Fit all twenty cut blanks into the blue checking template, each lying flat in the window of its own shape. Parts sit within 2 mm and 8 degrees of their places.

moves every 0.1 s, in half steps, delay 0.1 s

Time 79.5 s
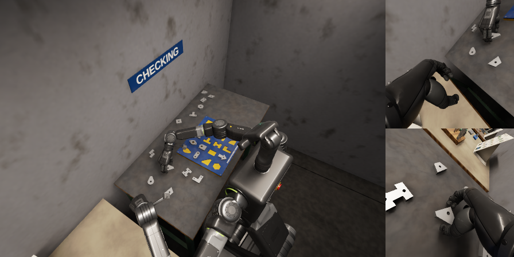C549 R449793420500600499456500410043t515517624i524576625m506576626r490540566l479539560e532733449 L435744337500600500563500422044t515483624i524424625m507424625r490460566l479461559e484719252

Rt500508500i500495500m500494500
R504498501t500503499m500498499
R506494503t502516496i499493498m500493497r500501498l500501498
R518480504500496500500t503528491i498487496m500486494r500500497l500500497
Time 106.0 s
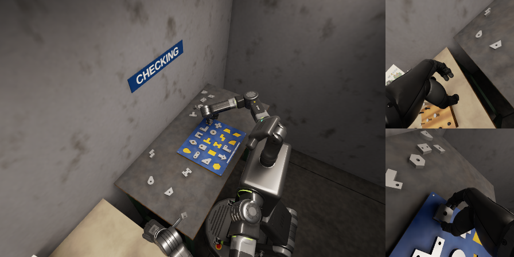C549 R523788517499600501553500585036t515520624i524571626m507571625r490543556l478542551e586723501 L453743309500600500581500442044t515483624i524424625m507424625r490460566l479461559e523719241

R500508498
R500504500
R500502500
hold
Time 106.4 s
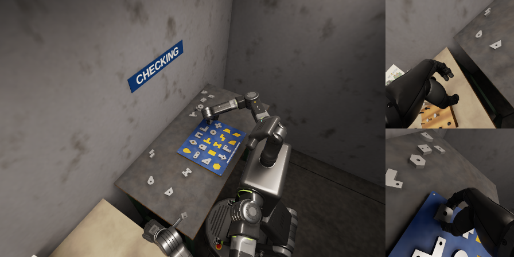C549 R523790517497600503553499585035t515520624i524571626m507571625r490543556l478542551e587723501 L453743309500600500581500442044t515483624i524424625m507424625r490460566l479461559e523719241

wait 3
R498500500
hold
hold
Ri499488497
hold
hold
Rt501512498i499494499m500494499
R498502500t500501500i499500500m500499500
R498500500t500499500i500501500m500501500
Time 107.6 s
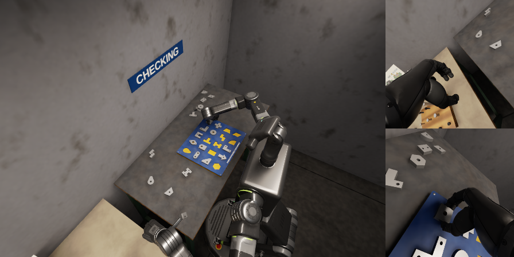C549 R523790517497600503553499585036t515520624i524571626m507571625r490543556l478542551e587723501 L453743309500600500581500442044t515483624i524424625m507424625r490460566l479461559e523719241

R500496502t500499500i500502500m500502500
R500484502t500498500i500502500m500503500
R498472500t500498500i500503500m500503500
R492460485500496500500t500493500i500509500m500508500r500499502l500499503
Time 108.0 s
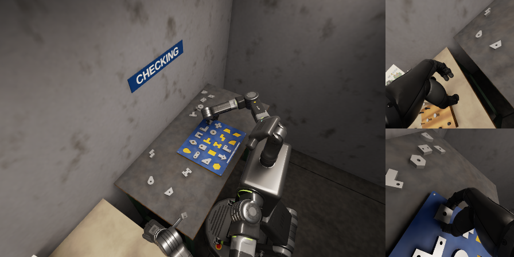C549 R523789517497600503553499585040t515518625i524573626m507573625r490543556l478542551e587723501 L453744309500600500581500442044t515483624i524424625m507424625r490460566l479461559e523719241

R485458464500490500500i500509500m500508500r500498506e490484501
R467462431500480500500l501498506e474486499
R453470403500474498500l501499503
R443480381500468498500r500500502l500500503
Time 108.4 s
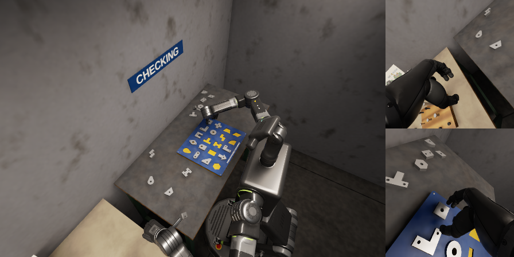C549 R520782511496600503548499588055t515511625i524582626m507581626r490541561l478540554e585721501 L453743309500600500581500442044t515483624i524424625m507424625r490460566l479461559e523719241

R438484373500466498500r500500502l500500502e418496483
R439492371498464498500e406472477
R439496371498464498500t500501500r500500502e397454470
R441500371498464498500r500500502l501500501e389446457
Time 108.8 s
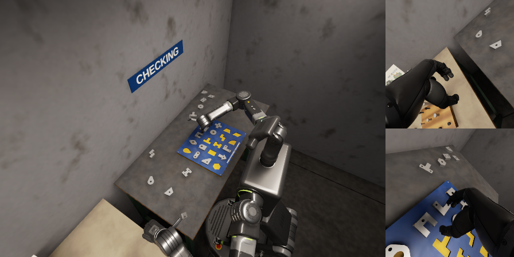C549 R507779484497600503524498597057t515511625i524583626m507582626r490541564l478540558e565717497 L453744309500600500581500442044t515483624i524424625m507424625r490460566l479461559e523719241

R442500373500466498500e390460447
R440502375500466498500e391464437
R440506373498466498500l500499501e398480430
R440506373498464498500e405490425
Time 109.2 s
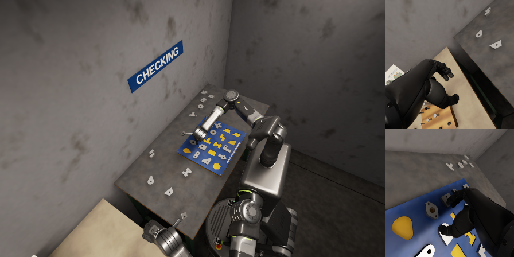C549 R495779460498600503501497600056t515511625i524583626m507582626r490541565l479540559e544710486 L453744309500600500581500442044t515483624i524424625m507424625r490460566l479461559e523719241

R442506373498464498500e412502418
R442510373498464500500e420508417
R441508371498464500500e427510413
R441508371498464500500e432512406
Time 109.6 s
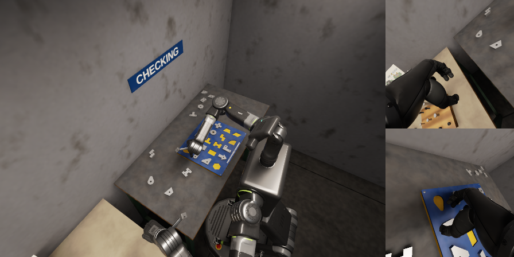C549 R483781435499600502478498597056t515511625i524583626m507582626r490540566l478539560e528711470 L453744309500600500581500442044t515483624i524424625m507424625r490460566l479461559e523719241

R440508373498466500500e439510401
R440508373498466500500e449510402
R440510373498464500500e455528399
R441512371498464500500e465560400
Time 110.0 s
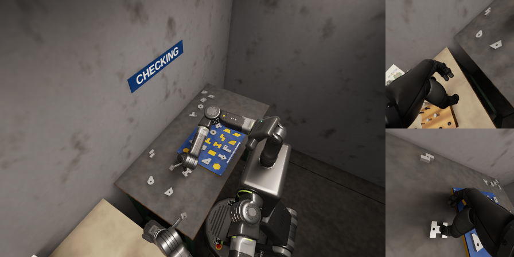C549 R472782414500600501459499591056t515511625i524583626m507582626r490540566l478539560e519712456 L452744309500600500581500442044t515483624i524424625m507424625r490460566l479461559e523719241

R442514373498464500500e477584404
R447514386498468502500e488588408
R455516403500472502500e495568415
R467522431500480502500e499542433
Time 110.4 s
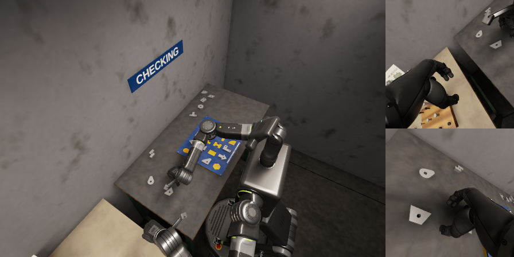C549 R459785387501600500437500578056t515511625i524583626m507582626r490540566l478539560e514728434 L452744309500600500581500442044t515483624i524424625m507424625r490460566l479461559e523718241

R480526457500486502500e500532454
R490520483
hold
hold
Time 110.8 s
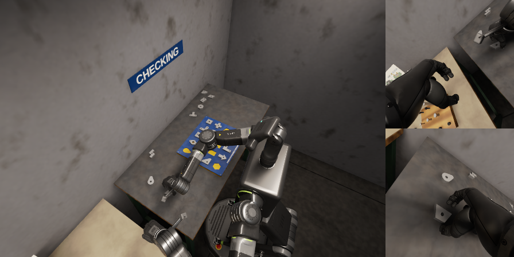C549 R455790379501600500431500572056t515511625i524583626m507582626r490540566l478539560e514732428 L453744309500600500581500442044t515483624i524424625m507424625r490460566l479461559e523719241

hold
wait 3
R502498502
R504498503
hold
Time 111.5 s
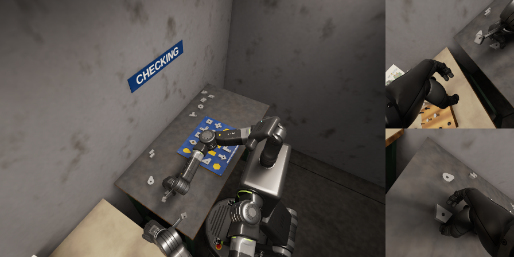C549 R455790379500600500431500572056t515511625i524583626m507582626r490540566l478539560e514732429 L453744309500600500581500442044t515483624i524424625m507424625r490460566l479461559e523719241

R502498502
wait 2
R502512502t500505500i500495500m500494500e505520495
R502526502t500511500i500490500m500488500e509536491
R502524502t500512500i500489500m500488500e509532491
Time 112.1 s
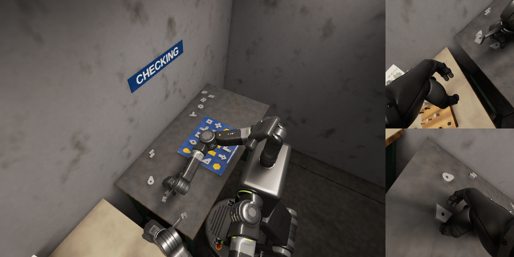C549 R455790379500600500431500572054t515512625i524582626m507581626r490540566l478539560e514733429 L453744309500600500581500442044t515483624i524424625m507424625r490460566l479461559e523719241

Rt500511500i500487500m500487500
R502500500t500510500i500492500m500494500
Rt500498499i500493499m500499499
R502498500t501512497i499494498m499494497r500500499l501500499
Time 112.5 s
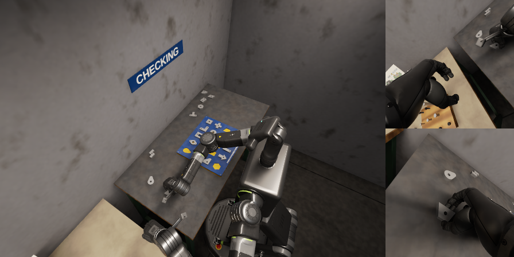C549 R455793379500600500431500572031t515523625i524569626m507569626r490540566l478539560e515737428 L453744309500600500581500442044t515483624i524424625m507424625r490460566l479461559e523719241

R503494504t502523493i498488496m499488495r500500497l501500497
R512480516500494500500t503533488i498486495m499485494
R526464534500488500500t503533488i498485495m499485494r500500497
R546462563498474500500t503533488i498483495m499484494r500500497l501501497
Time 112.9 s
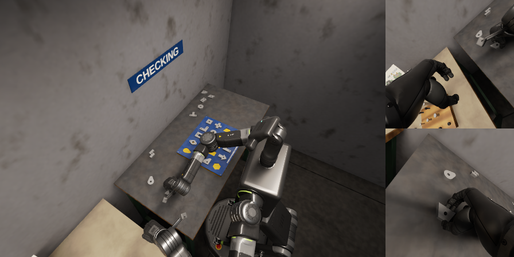C549 R456792380500600500430500572028t515524624i524567625m506567625r490540563l479539557e515737430 L453744309500600500581500442044t515483624i524424625m507424625r490460566l479461559e523719241

R567466588498464500500e530482635
R581474606500456500500t503531489i498483495m500484494r500500497e550478656
R588476613500452500500t503530490i498484495m500485494r500501497l500500498e567474658
R589482615500450498500t503528491i498486496m500486495l500500498e588472655
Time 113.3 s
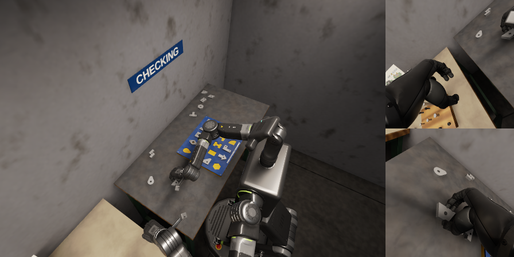C549 R469786397499600500414499552028t515524624i524567626m506567625r490540560l479540554e525732461 L453743309500600500581500441044t515483624i524424625m507424625r490460566l479461559e523719241

R590482613500452498500t503526492i498487496m500487495r500501497l500500498e605468647
R590482613500452498500t502524492l500501498e626464640
R590484613500452500500t502523493i498488497m499488496r500501498e646460629
R589486615500450500500l500501499
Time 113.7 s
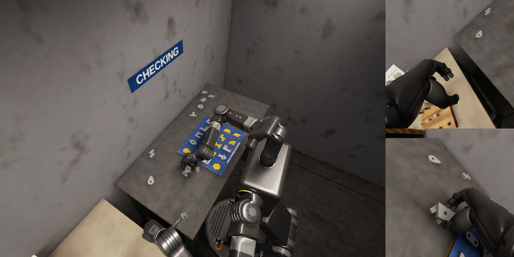C549 R487783418500600500403500522028t515524624i524567626m507568625r490541557l479540552e548726487 L453744309500600500581500441044t515483624i524424625m507424625r490460566l479461559e523719241

R589486615500450500500r500502499l500501499
R590488613500452498500
R590488613500452498500
R584488608500454498500
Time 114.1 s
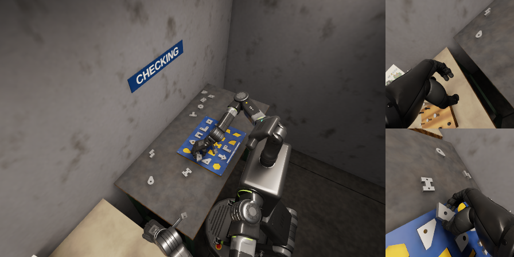C549 R502781436500600500400500494028t515524624i524568626m506568625r490543556l478541551e575720500 L453744309500600500581500441044t515483624i524424625m507424625r490460566l479461559e523719241

R579488605500456500500
R575492599498458500500
R571496598498458498500
R572498596500458500500
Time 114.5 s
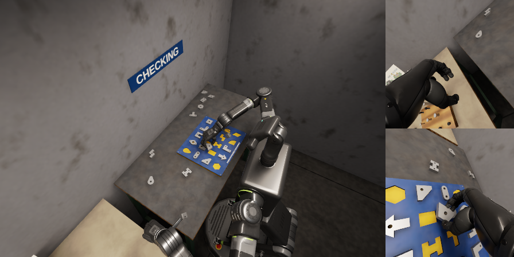C549 R520779458500600500407500462028t515524624i523568626m506568625r490543556l478542550e614714499 L453743309500600500581500441044t515483624i524424625m507424625r490460566l479461559e523719241

R573502599500456500500
R577508603500456500500
R580512608500452498500
R582514608500452498500
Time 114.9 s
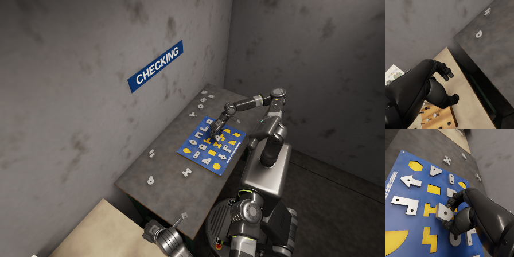C549 R535780476499600500421499438028t515524624i523568626m506568625r490543556l478542550e628713494 L453743309500600500581500442044t515483624i524424625m507424625r490460566l479461559e523719241

R577516601500454498500
R567518588500460498500
R548524563500470498500
R529528540501480496500
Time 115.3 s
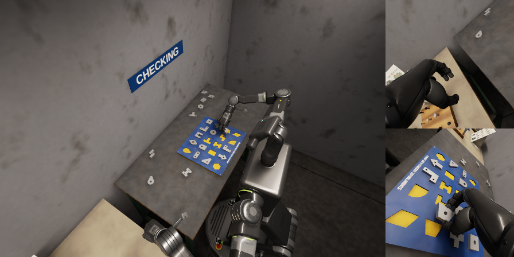C549 R550783494499600500441499419028t515524624i524568626m506568625r490543556l478542550e631713493 L453743309500600500581500442044t515483624i524424625m507424625r490460566l479461559e523719241

R511526520
R501518508
R498510502
hold
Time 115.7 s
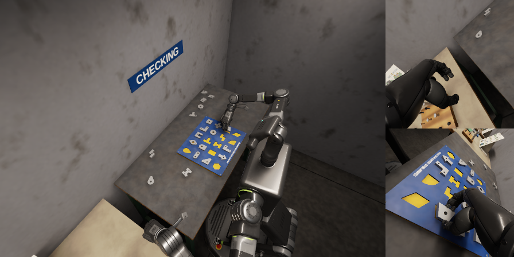C549 R552787498500600500446500416028t515524624i523568626m506568625r490543556l478542550e629713494 L453743309500600500581500442044t515483624i524424625m507424625r490460566l479461559e523719241

hold
hold
Rt501524493i499487496
hold
R496498497
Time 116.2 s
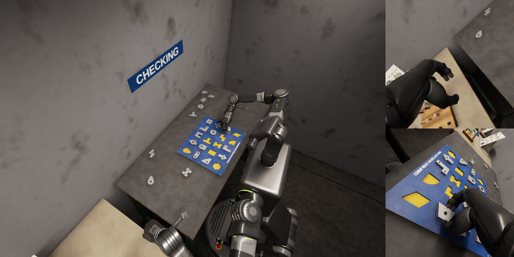C549 R552788498500600500446500416028t514524624i524567626m506568625r490543556l478542550e628713494 L453743309500600500581500442044t515483624i524424625m507424625r490460566l479461559e523719241

hold
hold
hold
R496504499498502500500
R496508497498504500500
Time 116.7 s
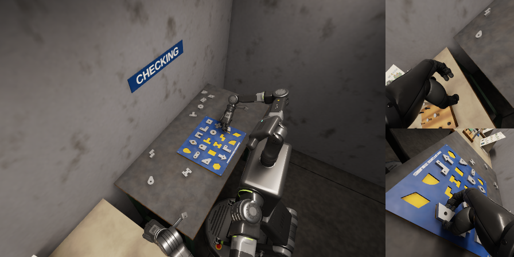C549 R552788498500600500446500416028t514524624i524567626m506568625r490543556l478542550e628713494 L453743309500600500581500442044t515483624i524424625m507424625r490460566l479461559e523719241

R496510497
R498508500
R498506502
hold
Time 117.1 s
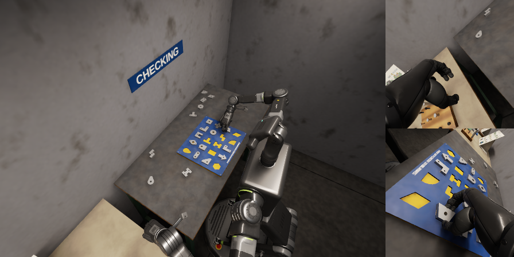C549 R552789497500600499445500417028t514524624i524567625m506567625r490543556l478542550e628713494 L453743309500600500581500441044t515483624i524424625m507424625r490460566l479461559e523719241

hold
R498502500t502519496i498491498m500491497
Rt501506499i499497499m500497499
R498500500t500499500i500501500m500501500
R498496502t500499500i501501500
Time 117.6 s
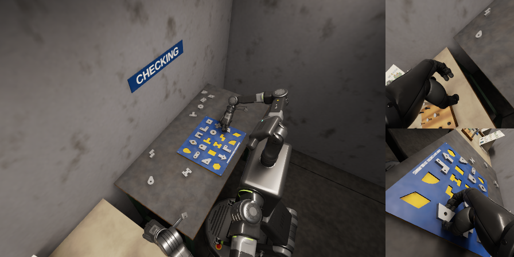C549 R552790497500600500445500417030t514523624i524567625m506568625r490543556l478542550e628713494 L453743309500600500581500442044t515483624i524424625m507424625r490460566l479461559e523719241

R498484502t500498500i501502500m500502500
R500472502t500498500i500502500m500502500
R500462500t500495500i500506500m500506500r500499501l500499501
R500462500t501496500i499506500m500506500r500499502l500499503
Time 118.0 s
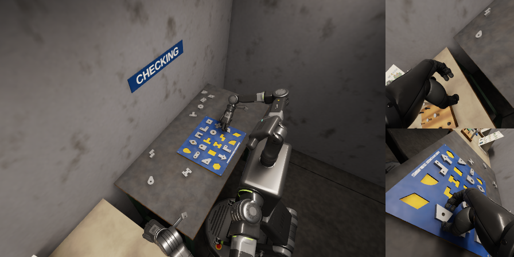C549 R552786497500600499445500417036t514520625i524571626m506571626r490543556l478541551e629713494 L453743309500600500581500441044t515483624i524424625m507424625r490460566l479461559e523719241

R498472500t501498500r500498506l501498506
Rr500499504
Ri500501500r500497504l500499503
Rr500499505l500500502
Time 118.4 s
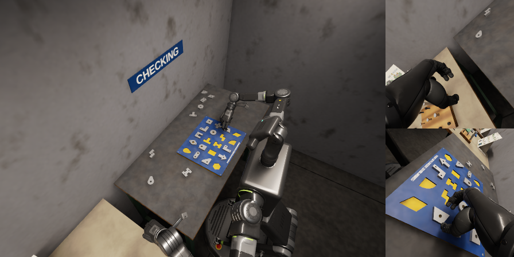C549 R552782497500600499445500417043t515517624i524575626m506576626r490541561l479539556e630712493 L453743309500600500581500442044t515483624i524424625m507424625r490460566l479461559e523719241

hold
Rl501500502 B500497499
B501489497
Rl500500502 B503477494
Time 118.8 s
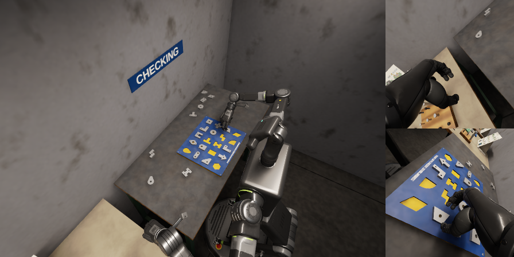C549 R552782498500600500445500417043t515518624i524576626m506576626r490540565l479539558e630712493 L453744309500600500581500441044t515483624i524424625m507424625r490460566l479461559e523719241

B504465490
Rl500500501 B505455486
B506447484
B507442483
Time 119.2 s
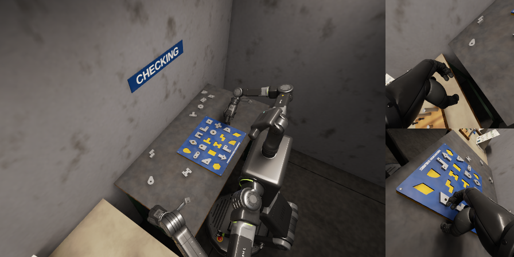C549 R563782516500600499442499419043t515518624i524576626m506576626r490540566l479539559e641713509 L457743332500600500579500438044t515483624i524424625m507424625r490460566l479461559e524719261

B507438482
B507440482
B506442483
B506447484
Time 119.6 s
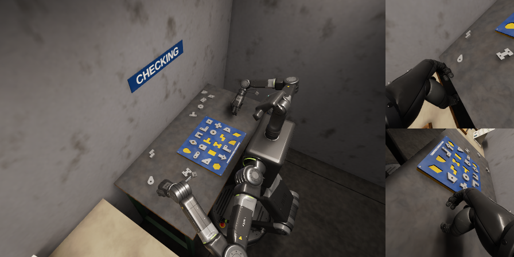C549 R578782538500600499438499422043t515518624i524576626m506576626r490540566l479539559e653712524 L463743358500600500576500435044t515483624i524424625m507424625r490460566l479461559e527719281

B505455487
B504464489
B502476493
B501489497
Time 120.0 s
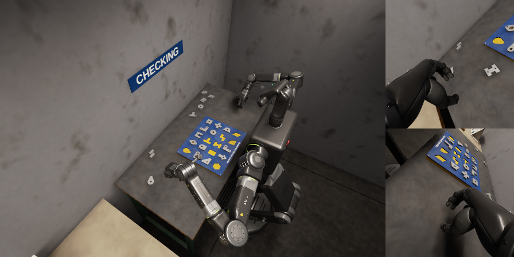C549 R591783555500600499435499424043t515518624i524576626m506576626r490540566l479539559e667712541 L469743381500600500573500432044t515483624i524424625m507424625r490460566l479461559e530719303

hold
hold
hold
hold
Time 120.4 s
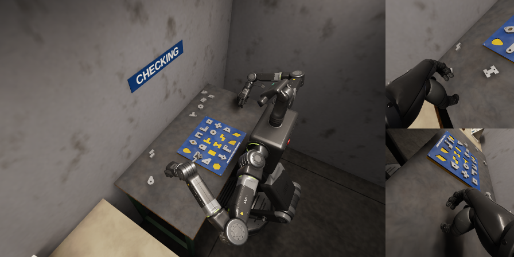C549 R590782554500600500435500424043t515518624i524576626m506576626r490540566l479539559e668712541 L469744379500600500573500432044t515483624i524424625m507424625r490460566l479461559e531719304

hold
hold
hold
hold
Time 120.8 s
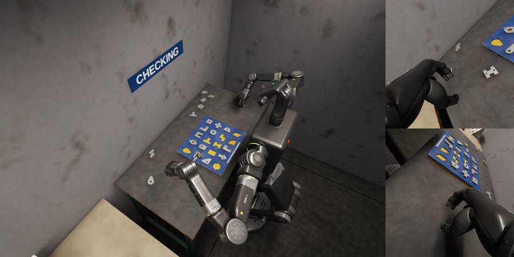C549 R591782555500600499435499424043t515518624i524576626m506576626r490540566l479539559e668712541 L469743381500600500573500432044t515483624i524424625m507424625r490460566l479461559e530719304

R481486506500510500500t500499500i500501500m500502500
R460478513500522500500t500494500i500506500m500507500
R424482526500542500500
R396498536500560498500i500505500
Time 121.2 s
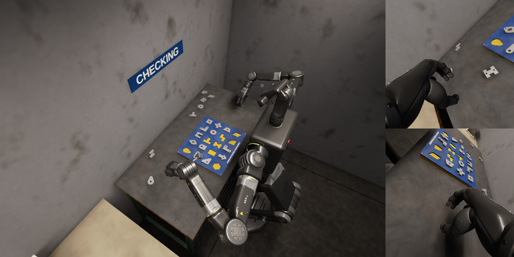C549 R586780556500600499428500430049t515515625i524579626m506580626r490540566l479539559e667713542 L469743380500600500573500432044t515483624i524424625m507424625r490460566l479461559e530719304

R373506545500574500500
R367508547502578500500
R365510546502580500500
R365510546502580500500
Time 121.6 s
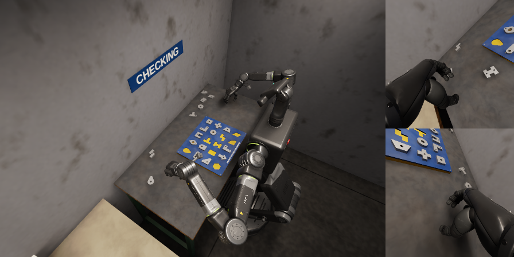C549 R563781565501600499404501470055t515512624i524582626m506583626r490540566l479539559e656714548 L469743380500600500573500432044t515483624i524424625m507424625r490460566l479461559e530719304

R362510548502580502500e397502530
R362510548502582502500
R362510548504582501500
R365514546504580501500
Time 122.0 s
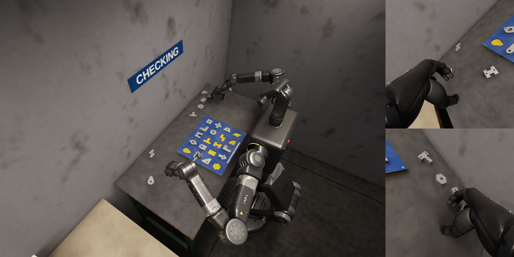C549 R538783575501600498403501523055t515512624i524582626m506583626r490540566l479539559e638715554 L469743380500600500573500432044t515483624i524424625m507424625r490460566l479461559e530719304

R375514544504574501500
R392518540502564500500
R421522530502548500500e399512484
R451528520504532501500
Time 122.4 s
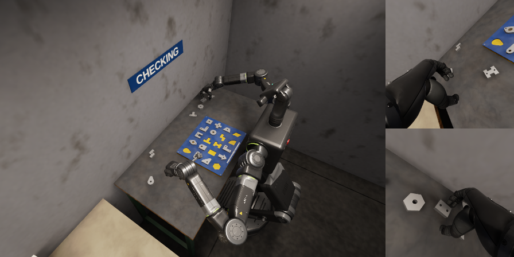C549 R515786583501600499423501563055t515512624i524582626m506583626r490540566l479539559e612717555 L469744380500600500573500432044t515483624i524424625m507424625r490460566l479461559e530719304

R478520511504516501500
hold
R502500502
hold
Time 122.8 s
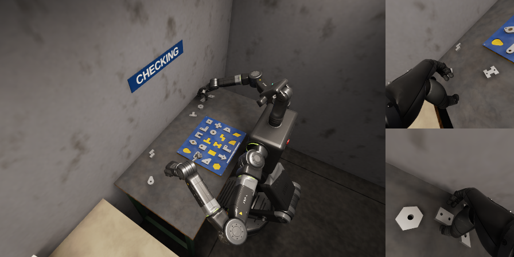C549 R511790585500600500429500571055t515512624i524582626m506583626r490540566l479539559e603719553 L469744380500600500573500432044t515483624i524424625m507424625r490460566l479461559e530719304

hold
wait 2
R504498503
R506498503
hold
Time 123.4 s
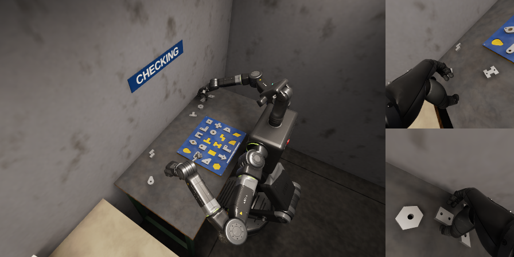C549 R511790585500600500429500571055t515512624i524582626m506583626r490540566l479539559e603719553 L469744380500600500573500432044t515483624i524424625m507424625r490460566l479461559e530719304

hold
hold
R502514500t500507500i500494500m500494500
R504526499t500512500i500489500m500488500
R504526499t500513500i500488500m500488500
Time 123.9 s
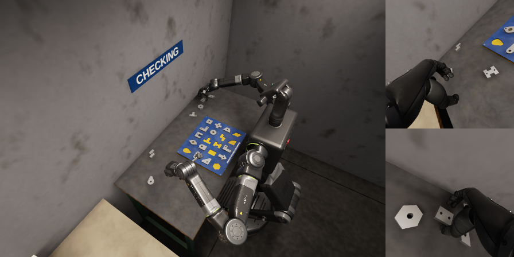C549 R512792585500600500429500571045t515517625i524577626m506577626r490540566l479539559e603720553 L469744380500600500573500432044t515483624i524424625m507424625r490460566l479461559e530719304

Rt500511500i500487500m500487500
Rt501503499i500497499m500498499
Rt501512497i499494498m500494497r500500499l500500498
R502498500t503525491i498490496m500490495r500500497
